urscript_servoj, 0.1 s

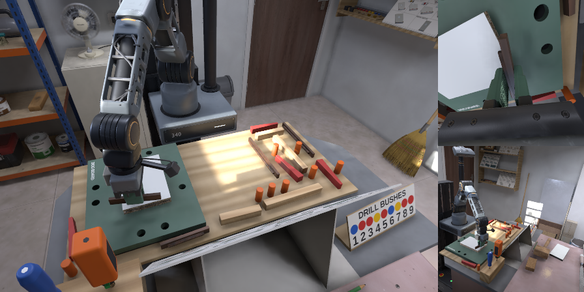R joints 26 33 96 0 51 -104, 495 -214 943, 0 -1 -100, 98 -20 0, 13. Torso joints 505. Base. Camera 932 -168 1420, -72 28 -63, 35 94 1
servoj([0.4555, 0.5705, 1.6752, -0.0077, 0.8961, -1.8191])
rq_move(219)
set_torso([0.505])
set_base([0.000, 0.000, 0.0000])

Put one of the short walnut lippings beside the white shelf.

servoj([0.4042, 0.6283, 1.6309, 0.0070, 0.8765, -1.9602])
rq_move(230)
set_base([0.000, 0.000, -0.0002])
